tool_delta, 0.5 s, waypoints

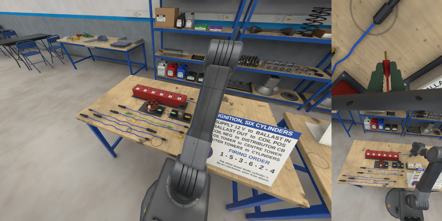R 328 576 668, -10 98 14, 46 18 -87, 11. Base. Head 22 44. Camera 659, 0 70 72, 100 0 0

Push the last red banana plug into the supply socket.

R496592459514451542489 B500500500
